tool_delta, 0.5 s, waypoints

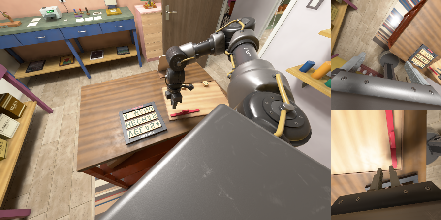R 43 552 465, 0 100 1, 31 1 -95, 19. L -549 177 166, 0 100 1, 73 0 69, 110. Base. Head -43 53. Camera 1491, -1 79 61, 100 1 0

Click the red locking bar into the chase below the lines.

R586534511500500507500 L500500500 B500500500
